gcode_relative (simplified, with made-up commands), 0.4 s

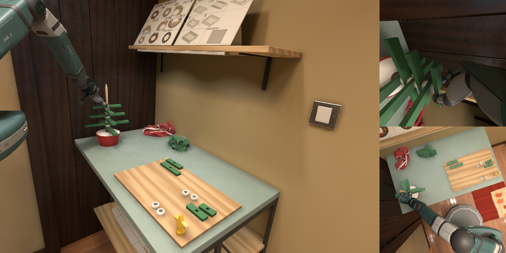R 389 601 237, 70 22 -68, -30 95 0, 20, tips 15 23 124, 15 72 125, 6 44 73. Base. Camera 413 -659 520, 35 88 -30, 93 -35 8

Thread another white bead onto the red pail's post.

G91 G1 X-18.9 Y-58.5 Z27.3 A-1.6 B5.0 C-3.6 S22.4
M100 (index) 0.0 1.1 0.0
